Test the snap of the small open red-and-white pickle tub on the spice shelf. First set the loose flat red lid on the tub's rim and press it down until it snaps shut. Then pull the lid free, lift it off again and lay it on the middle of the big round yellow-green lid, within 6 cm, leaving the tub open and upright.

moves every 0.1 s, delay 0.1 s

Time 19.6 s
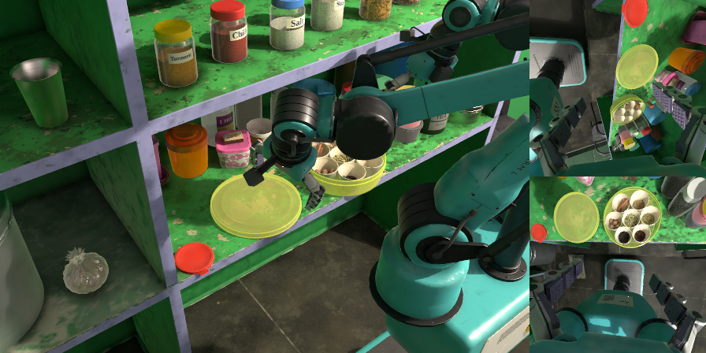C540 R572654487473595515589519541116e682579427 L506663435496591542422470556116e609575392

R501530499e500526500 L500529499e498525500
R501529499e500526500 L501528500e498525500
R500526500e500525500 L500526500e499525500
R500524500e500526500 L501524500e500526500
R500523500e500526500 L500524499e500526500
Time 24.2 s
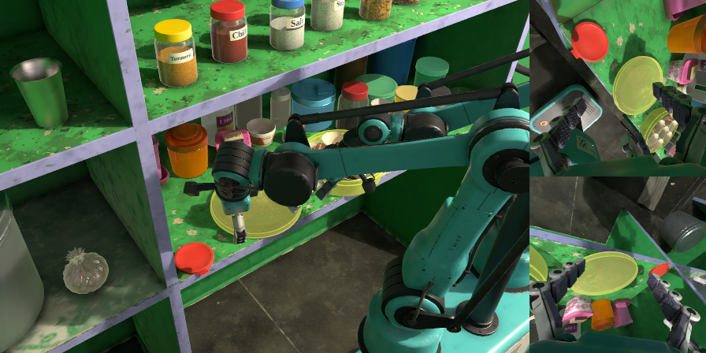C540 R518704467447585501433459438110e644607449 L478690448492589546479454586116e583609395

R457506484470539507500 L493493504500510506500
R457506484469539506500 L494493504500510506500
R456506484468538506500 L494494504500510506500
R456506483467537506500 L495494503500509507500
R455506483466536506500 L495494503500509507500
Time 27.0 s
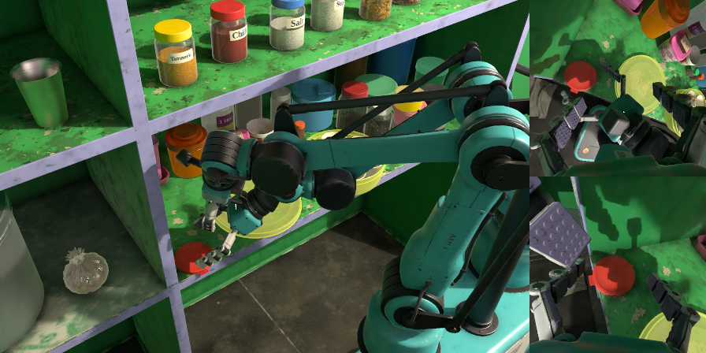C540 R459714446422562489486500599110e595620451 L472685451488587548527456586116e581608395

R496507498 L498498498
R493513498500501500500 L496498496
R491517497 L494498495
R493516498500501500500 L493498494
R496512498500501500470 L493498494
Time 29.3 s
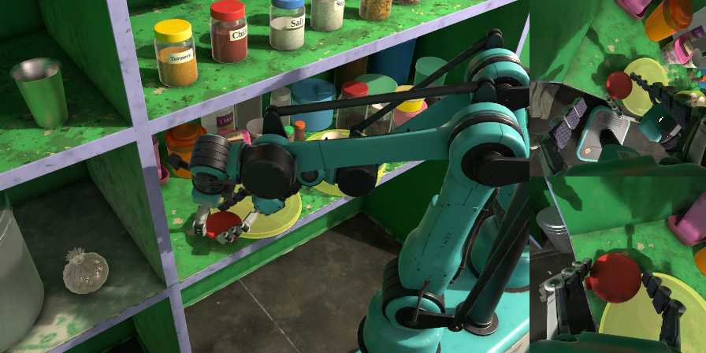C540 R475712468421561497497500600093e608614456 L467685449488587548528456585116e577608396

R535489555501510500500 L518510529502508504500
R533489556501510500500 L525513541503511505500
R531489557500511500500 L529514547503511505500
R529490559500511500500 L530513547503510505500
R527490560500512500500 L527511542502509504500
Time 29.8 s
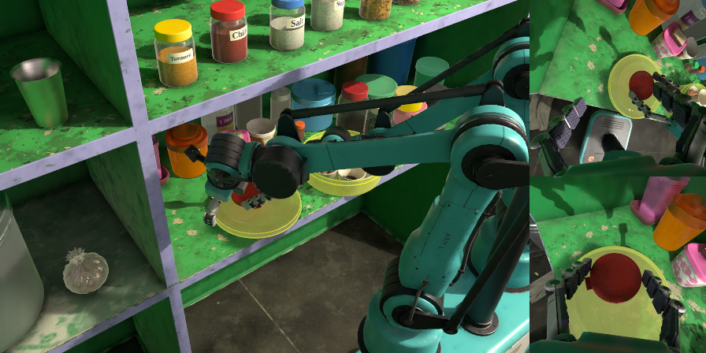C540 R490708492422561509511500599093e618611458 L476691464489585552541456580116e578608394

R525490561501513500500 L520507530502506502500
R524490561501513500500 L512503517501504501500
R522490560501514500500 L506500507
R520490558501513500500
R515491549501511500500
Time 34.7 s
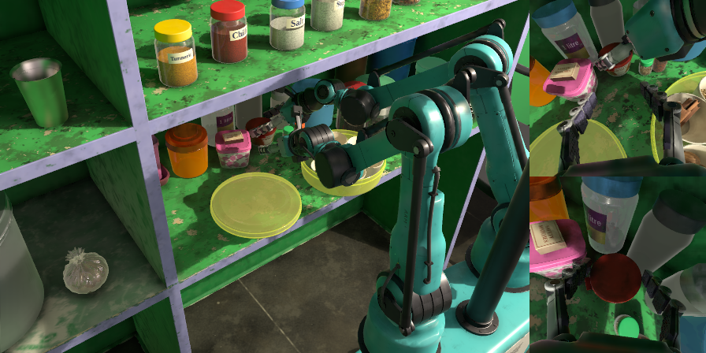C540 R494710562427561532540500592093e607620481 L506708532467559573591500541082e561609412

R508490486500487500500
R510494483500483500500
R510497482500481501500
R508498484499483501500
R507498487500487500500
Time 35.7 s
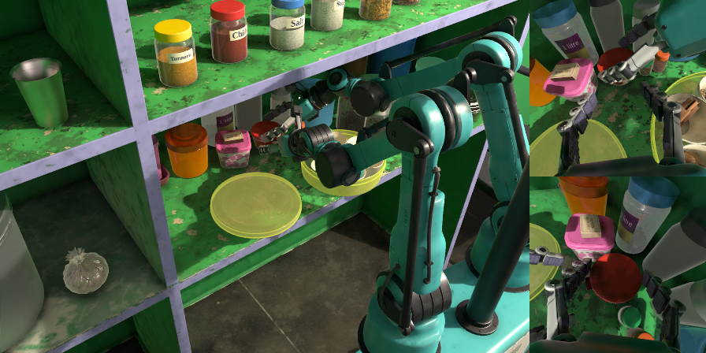C540 R498707553422561508510500599093e610619482 L506708532467559573591500541082e561609412

L501499500
R501500499 L499502504
R501502499 L497506509
R501504500 L495511516
R501505500 L493515521
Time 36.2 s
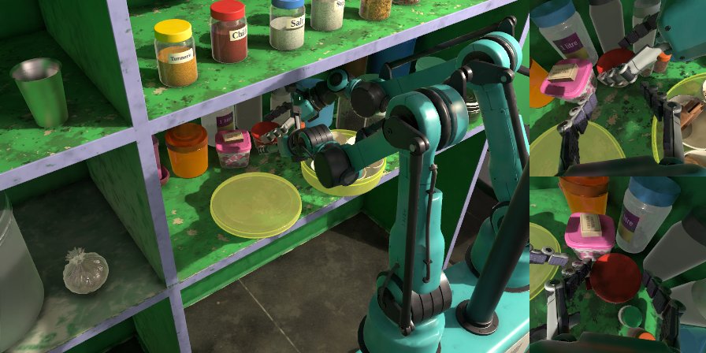C540 R498708553422561508510500599093e610619482 L505710534467559574591500541082e559610416

R501504500 L493517525
R501502499 L492518525
L494516522
L495513518
R500499499 L496509514
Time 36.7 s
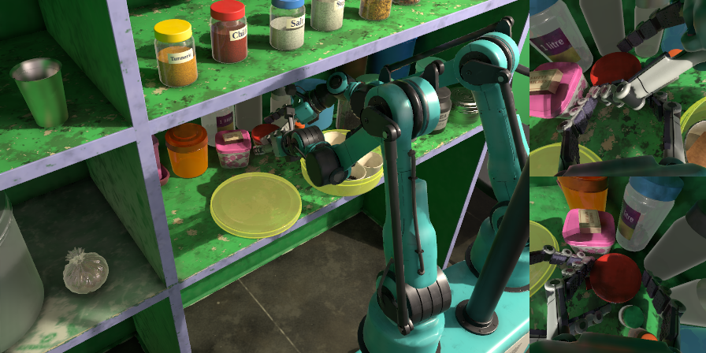C540 R498710553422561508510500599093e610620482 L501718545467559574591500541082e554614429

L496507511500500500485
L497504507
L499502504
hold
hold
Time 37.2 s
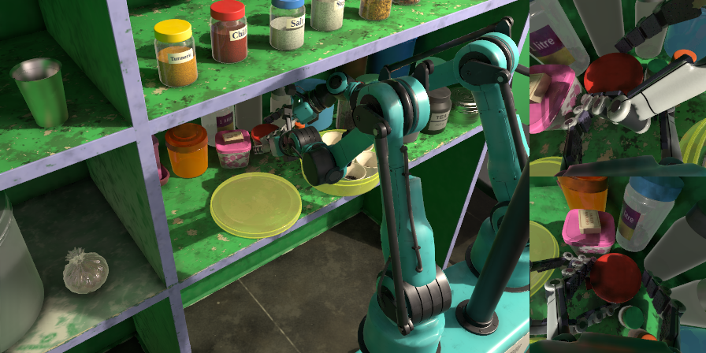C540 R498710553421561508510500599093e609620483 L501720548467559574591500541072e552616433

hold
L499500502500500500494
R501497499
R501495498
R501491498
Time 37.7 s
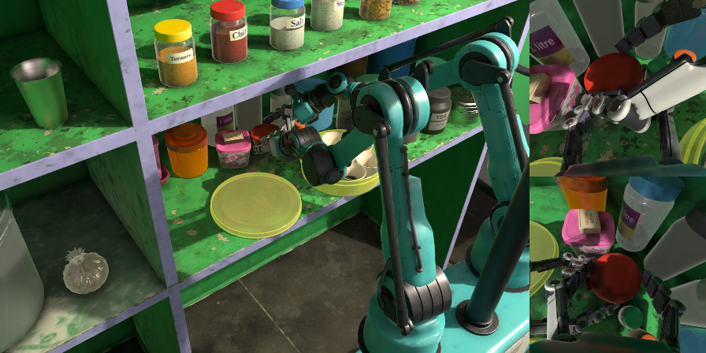C540 R498710554422561508510500599093e609620483 L500720548468559574591499540072e552616433

R502486497
R501485498 L500500500
R501485499
R500490500
hold
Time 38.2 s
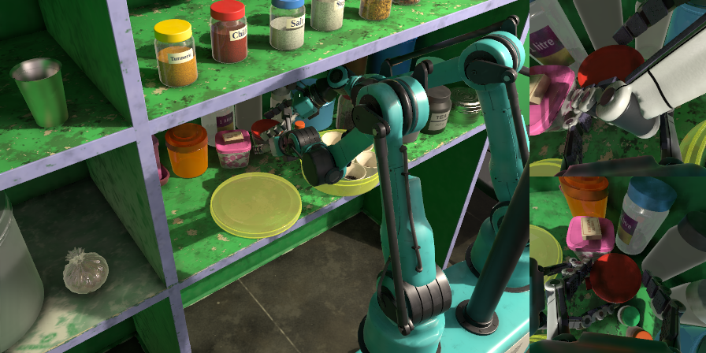C540 R498705553422562508510500599093e611618481 L500720548467559574591499541072e552616433

hold
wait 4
L500500500499500500510
hold
hold
hold
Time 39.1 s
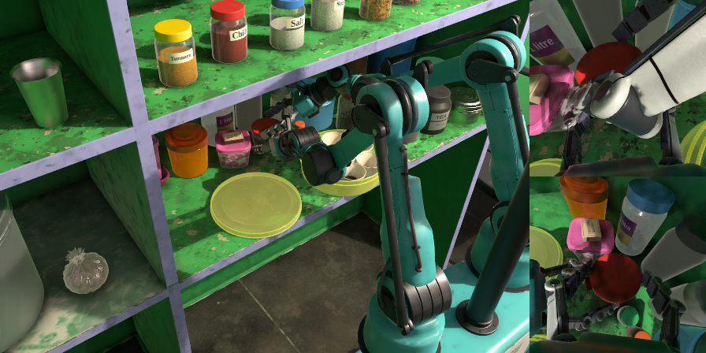C540 R498705553422562508510500599093e612618480 L500720548467559574591500541082e552616434

L501497498
L502495495
L503492490
L506486482
R501498499 L508481475
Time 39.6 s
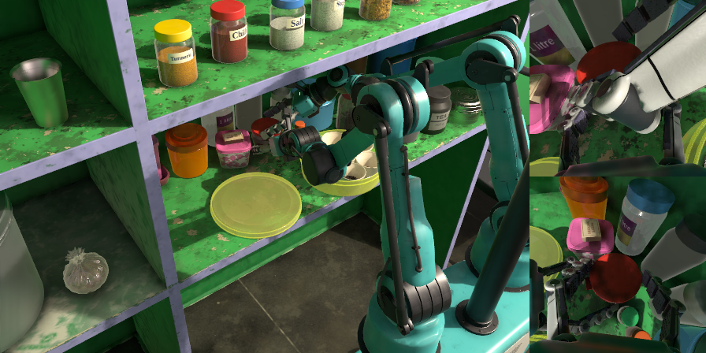C540 R498705553422561508510500599093e612618480 L501719546467559574591500541082e553615430

L510477471
L510476468
R501498498 L508478465
R503497495 L505481459500501500500
R508494485 L498488452500502500500
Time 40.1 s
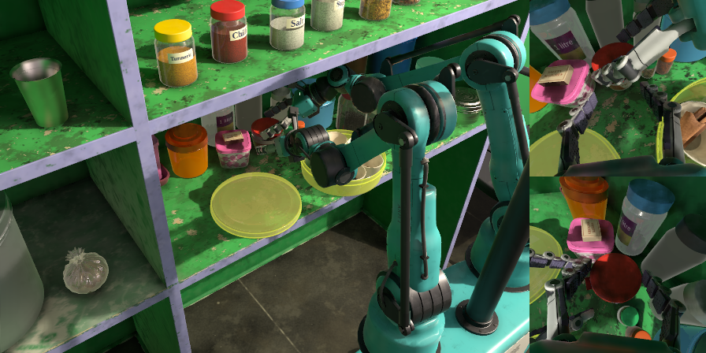C540 R498705553421561508510500599093e612618480 L504710533468560573591500541082e560609413

R512492472 L493494444500503500500
R514491456 L489498439499504500500
R512493445 L487499436499504500500
R506498438 L487500435499505500500
R499504436 L488500436499505500500
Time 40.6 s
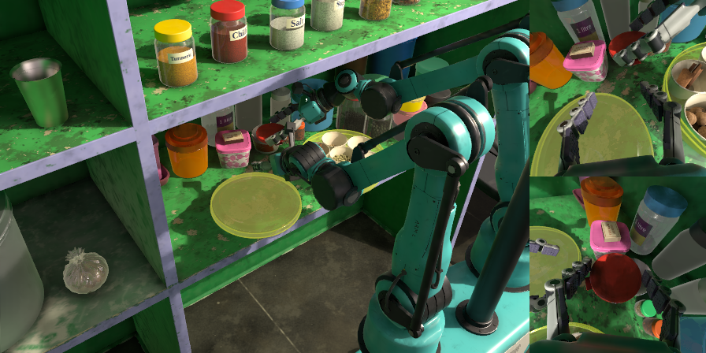C540 R503702537422561509511500599093e619612469 L500708508472560575593500536082e568607397

R492509436 L488500436499505500500
R488512437 L488499436498506500500
R485514438 L489499435498506500500
R482516440 L490498436498507500500
R481517443 L492497437498507500500
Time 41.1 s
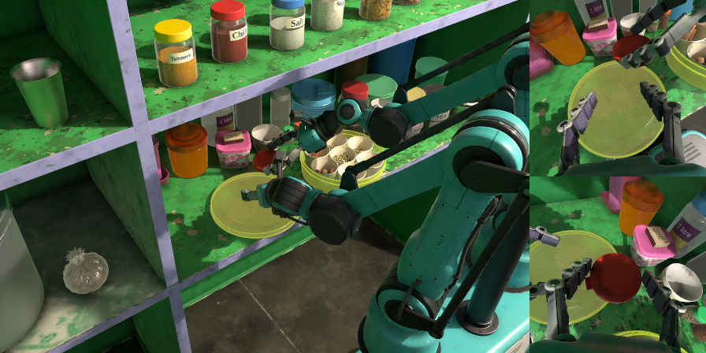C540 R498707510422561509511500599093e620611461 L495708480479561576596500527082e580608392

R481518448 L494497441497507500500
R485517459 L496497452497506500500
R490516472499498500500 L498497466498505499500
R495513486 L499498481
R499510495
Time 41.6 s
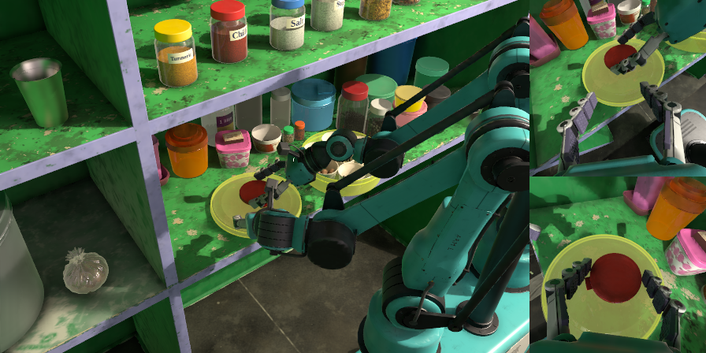C540 R491715492421561508510500600092e612613460 L493707459486563576598500518082e583609396

R501506499
R502503500500500500515
hold
hold
R501499500
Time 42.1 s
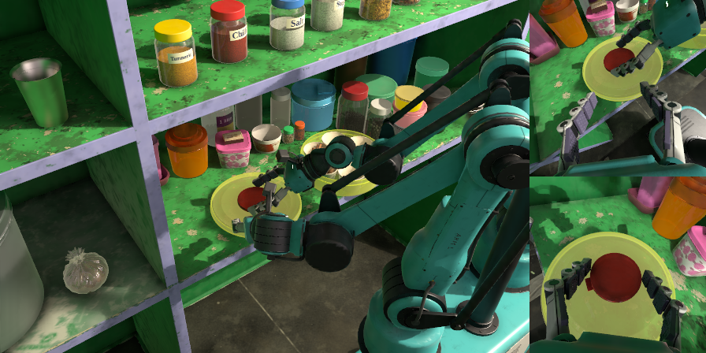C540 R491718491421561507509500600107e610613461 L492708458487564576599500517082e583609396

hold
hold
hold
R503493500
R506488499500500500508
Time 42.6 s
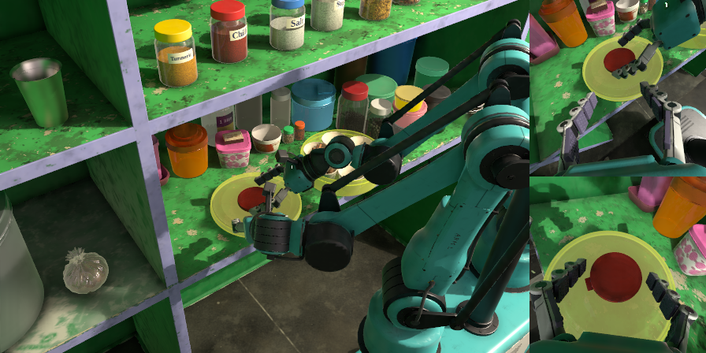C540 R491718491421561507509500600108e611613461 L492708458487564576599500517082e583609396

R514478499500500499500
R523470498
R533463497500500498500
R540462496500500497500
R537467496500500497500
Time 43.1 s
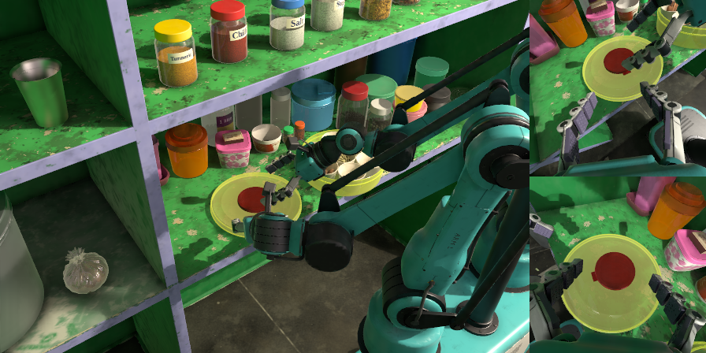C540 R501706490423564507509500600116e628608455 L492708458487564576599500517082e583609396

R529475497500500498500
R517485498
hold
R503497499500500500500
hold
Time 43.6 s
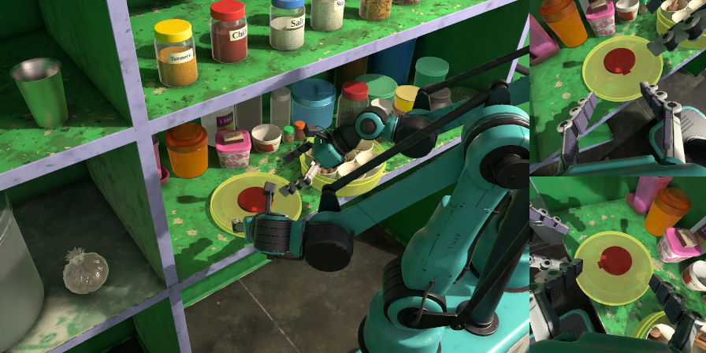C540 R508700489425565507509500600115e639607450 L492708458487564576599500517082e583609396

hold
hold
hold
hold
hold
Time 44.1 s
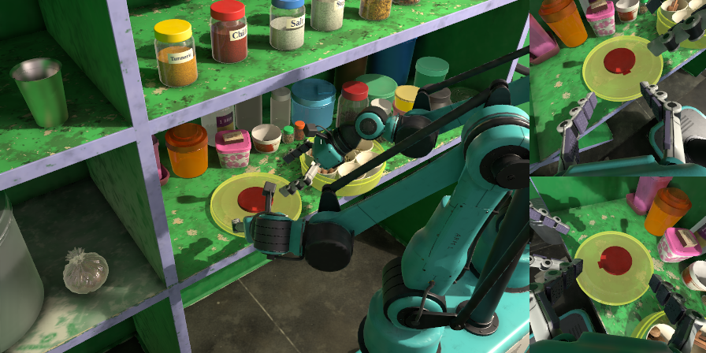C540 R508700489425565507509500600115e639607450 L492708458487564576599500517082e583609396

hold
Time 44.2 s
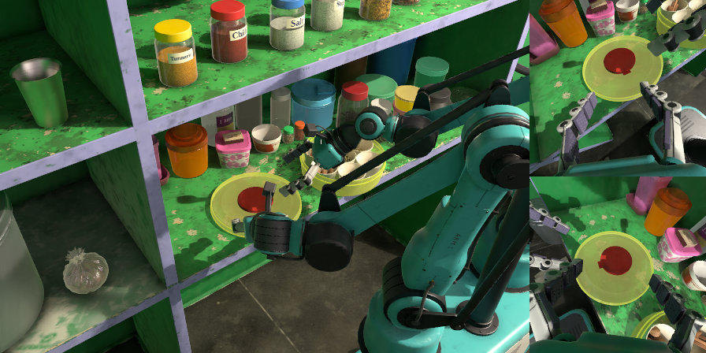C540 R508700489425565507509500600115e639607450 L492708458487564576599500517082e583609396

hold
hold
R501498500
done
